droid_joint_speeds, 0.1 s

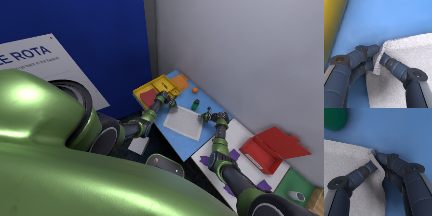R joints 2 18 60 -131 75 -128, 631 -135 29, 40 14 -91, 25 -97 -4, 0, tips 0 -8 145, 12 4 147, -12 5 148. L joints 2 18 59 49 -74 52, 632 141 29, 40 -13 -91, -24 -97 4, 0, tips 0 6 145, 12 -6 147, -12 -7 143. Torso joints 725. Base. Camera 95 28 933, 45 21 -87, 42 -91 0

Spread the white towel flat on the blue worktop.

[0.00, -0.01, 0.01, 0.00, -0.01, -0.01, 1.00, 0.000, 0.000, 0.000, 0.000, 0.000, 0.000, 0.000, 0.000, 0.000, -0.01, -0.01, -0.02, 0.01, 0.03, -0.01, 1.00, 0.000, 0.000, 0.000, 0.000, 0.000, 0.000, 0.000, 0.000, 0.000, 0.000, 0.000, 0.000, 0.00]
